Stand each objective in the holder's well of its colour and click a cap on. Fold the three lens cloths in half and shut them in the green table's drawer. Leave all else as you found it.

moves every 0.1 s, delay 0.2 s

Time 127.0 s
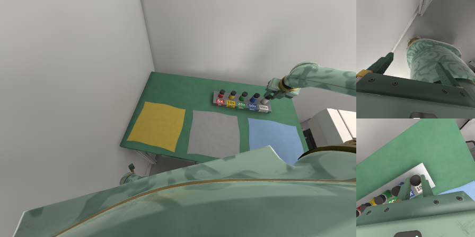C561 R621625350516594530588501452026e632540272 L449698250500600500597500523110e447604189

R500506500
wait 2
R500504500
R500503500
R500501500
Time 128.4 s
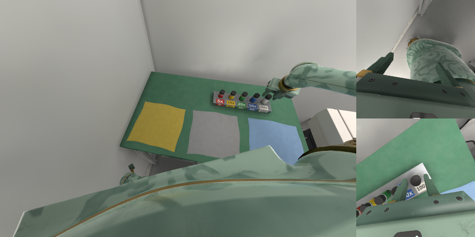C561 R621625350516594530588501452042e631540272 L449698250500600500597500523110e447604188

R498492498
R496483496
R493474494
R482475492501502502500
R468483491502504505500
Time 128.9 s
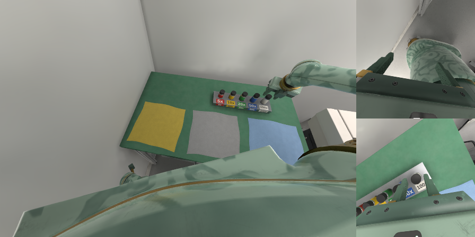C561 R620621349516594530588501452042e632537271 L449698250500600500597500523110e447604188

R456493491503505507500
R450498491504506508500
R448500491505506508500
R447501491505506508500
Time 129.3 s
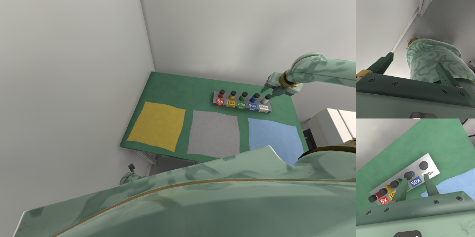C561 R609614346512594532585507448042e633532269 L449698250500600500597500523110e447604188

R447501491505506508500
R447501491505506508500
R447501491505506508500
R447501491505506509500
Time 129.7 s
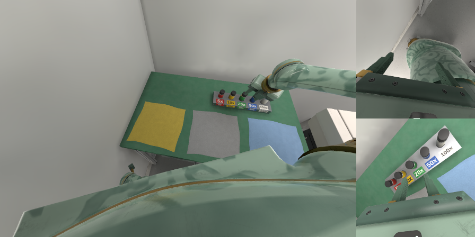C561 R587614342505592538579520442042e631539272 L449698250500600500597500523110e447604188

R448501491505506509500
R448501491505506508500
R447500491505506508500
R447500491505506508500
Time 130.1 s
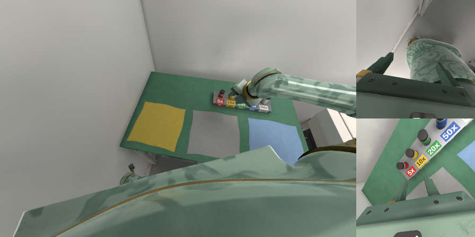C561 R565614339498589545570533437042e627553276 L449698250500600500597500523110e447604188

R448502490505507509500
R448503490506508510500
R448504489507508510500
R448504489507508511500
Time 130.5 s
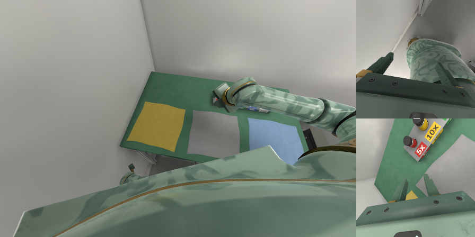C561 R543615335492585552559546434042e616571282 L449698250500600500597500523110e447604188

R448505489507508511500
R449505489507509511500
R449504489507509511500
R449504489507508511500
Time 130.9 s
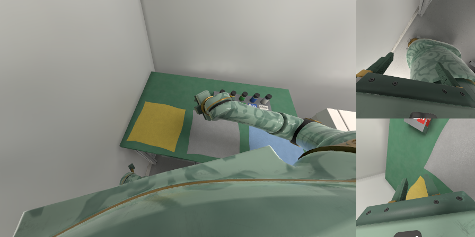C561 R521616331486578561543560432042e598588283 L449698250500600500597500523110e447604188

R452504489507507510500e457520492
R457504490506507509500e462515494
R467503493504505507500
R478502495503503505500
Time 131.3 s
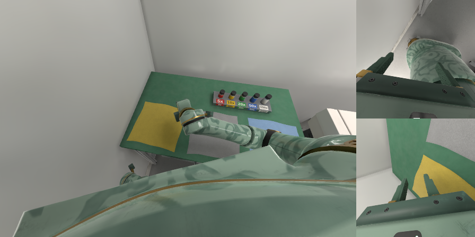C561 R500618327483569570524572435042e578600279 L449698250500600500597500523110e447604188

R489501497502501503500
R496500499
hold
R500500500500500500500
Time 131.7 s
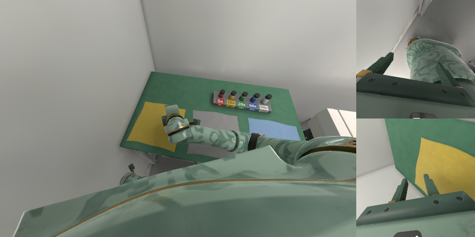C561 R490619325482564574515576437042e569603277 L449698250500600500597500523110e447604188

hold
B497500497
R500499499 B489500490
B477499480
B464499470
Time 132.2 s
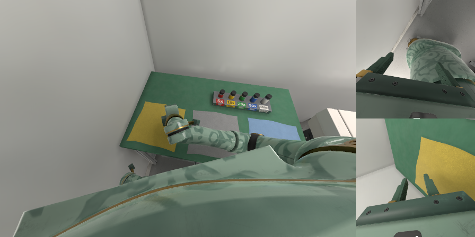C562 R490619325482564574515576437042e569603277 L449698249500600500597500523110e447604188

B453499460
B444500452
B438500446
B434500443
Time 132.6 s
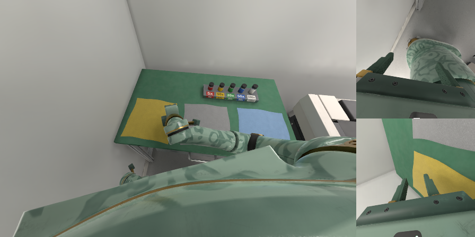C562 R490619324482565574515576437042e569603277 L449698249500600500597500523110e447604188

B433500442
B434500443
B438500446
B445500452
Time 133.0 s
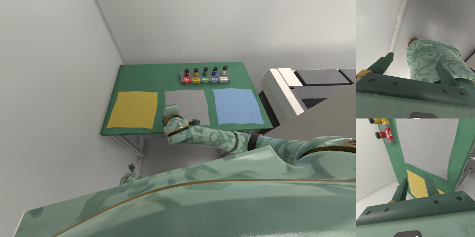C561 R490619324482564574515577437042e569603277 L449698250500600500597500523110e447604188

B453499460
B464499469
B476499479
R499501502 B489500490
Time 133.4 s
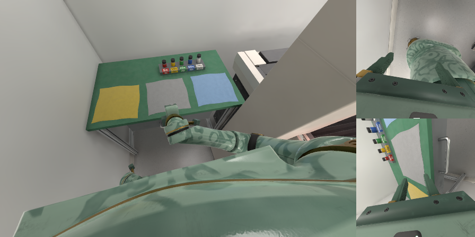C561 R490619325482564575515577437042e569603277 L449698250500600500597500523110e447604189

hold
hold
hold
hold
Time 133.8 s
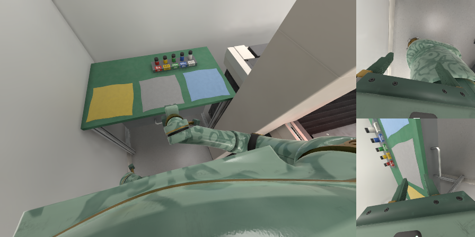C561 R490619325482564574515577437042e569603277 L449698250500600500597500523110e447604188

hold
hold
R500501500500500500494 L500496502500502500460
R500503500 L499491504500504500460
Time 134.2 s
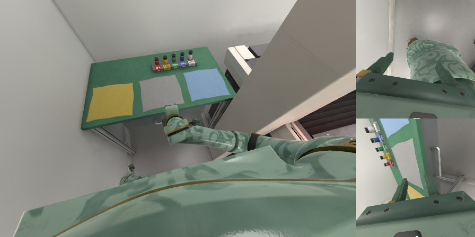C561 R490619325482564574515577437042e569603277 L449698250500600500597500523110e447604188

R500507500501500500500 L498484507500508500460
R499510500 L498478510500512500476
R499512500501500500500 L498473514500515500500
R499513500 L497469516500517500500
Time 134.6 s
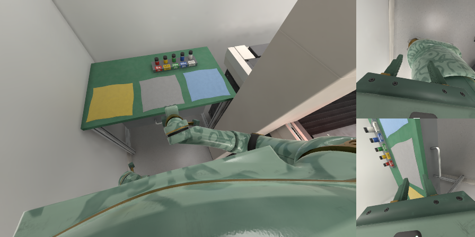C561 R490620325482564575515577438036e569603277 L448694251500600500598500517065e446604188

R499514500501500500500 L496467517499518500500
R499515500 L496467517499518500500
R499515500501500501500 L496467517500518500500
R498514500501500501500 L497467517500518500500
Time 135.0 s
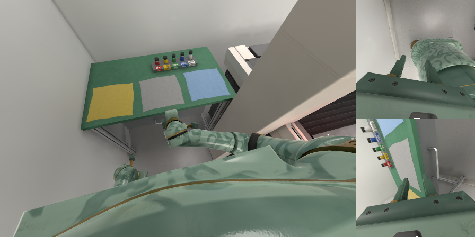C561 R489626325482563576515578439036e570603277 L447682257500600500600500494050e444604188

R498514500501500500500 L497468517500518500500
R498514499501500500500 L497469518500518500500
R499514499 L497472520502517502500
R499515500501500500500 L497475522505516505500
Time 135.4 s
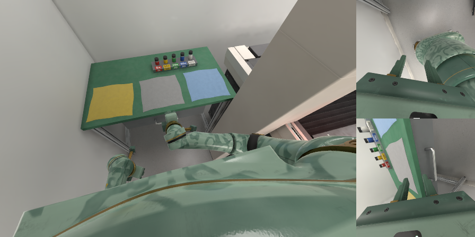C561 R488632325482562577514579440036e570603277 L446668264500600500595500468050e443606192

R499515500502500501500e500499503 L497478523506516506500
R499514500 L497479523507516506500
R499514500501500500500 L497480523507515506500
R498514499501500500500 L497480523507515506500e483502512
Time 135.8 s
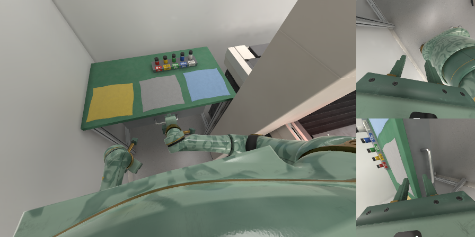C561 R488638325482560578513580441036e570603277 L445658273495600507584508446050e441608197

R499514499 L497479523507515506500e481502513
R499514500501500500500 L498479523507515506500e482501513
R499514501 L498479523507516506500e484501514
R498514502501500501500 L498479523508516506500
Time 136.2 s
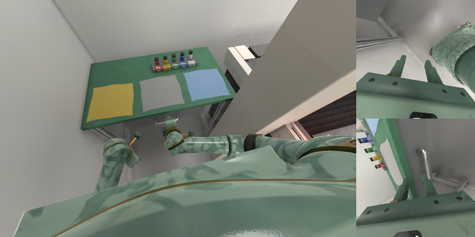C561 R487645325482559579513581443036e569603277 L443649282489598519569521431050e434609202

R498514503 L498479523508515505500
R499514503 L498479524507515505500
R499514504 L498478524507515506500
R499513505 L499479523507515506500
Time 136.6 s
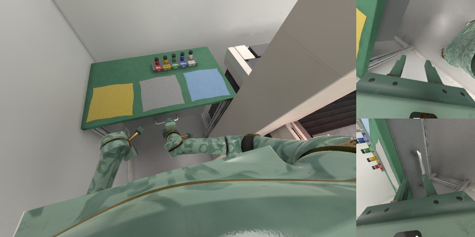C561 R486651326482557580512582444036e567603277 L443640292487594532549534420050e428609208

R499511505 L499481520507514505500
R499509505 L499483517506512504500
R499506503 L499488512504508503500
R499504502 L500492508502505502500
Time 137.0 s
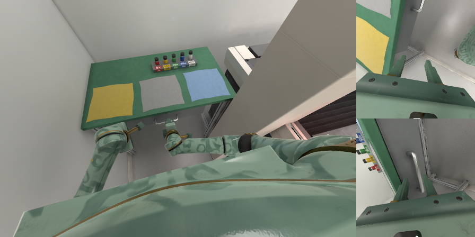C561 R486656328482557580512582444036e565603277 L442632302487589544528546416050e421608216

hold
L500499501501501500500
hold
hold
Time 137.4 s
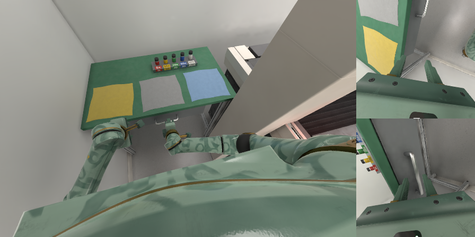C561 R485658329482557580512582444036e564603278 L442628305488587548519549415050e418607219

hold
hold
R501501499 L500499499
hold
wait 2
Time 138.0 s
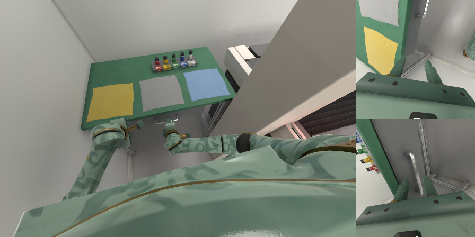C561 R486658329482558580512582444036e564603278 L442628305489587549519550416050e417607218

R500501501
R499502503
R498505506
R497507509
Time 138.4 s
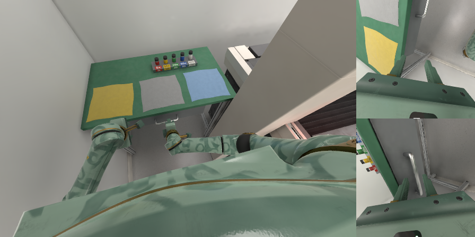C561 R486659329482558580513582444036e564603278 L442628305489587549519550416050e417607218

R497510512
R496510513
R497510512
R497509509
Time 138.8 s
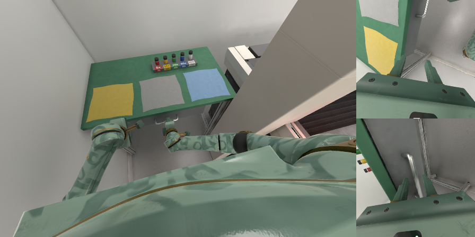C561 R485663333482557580513582444036e561603279 L442628305489587549519550416050e417607218

R498506506
R499503504501499499500
Re498498504
R499500500500500500500
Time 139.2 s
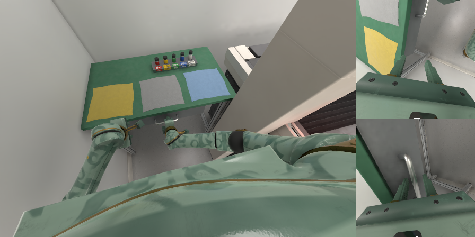C561 R484666337482557580513582444036e558602281 L442628305489587549519550416050e417607218

R500500500
hold
R500499500500500500495
hold
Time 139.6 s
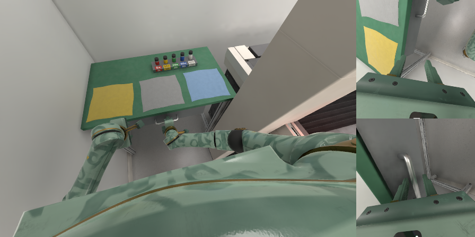C561 R483666337482557580513582444036e557602282 L442628305489587549519550416050e417607218

R500500500500500500495
hold
R500500499500500500495
R500499499
